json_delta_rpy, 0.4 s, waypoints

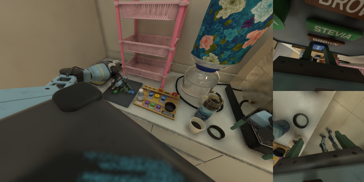R 450 -216 161, 0 0 -100, -56 -83 0, 100. L 482 451 20, 16 -68 -72, 97 24 -1, 35. Base. Head 39 43. Camera 73 52 549, 57 45 -68, 62 -78 0

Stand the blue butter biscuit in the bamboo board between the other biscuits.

{"right": {"rotation": {"roll": 0.1, "pitch": -0.1, "yaw": 0.0}}, "left": {"position": {"x": 0.2, "y": -0.6, "z": 15.1}, "rotation": {"roll": 0.2, "pitch": -0.2, "yaw": 0.0}, "grip": 0.29}}
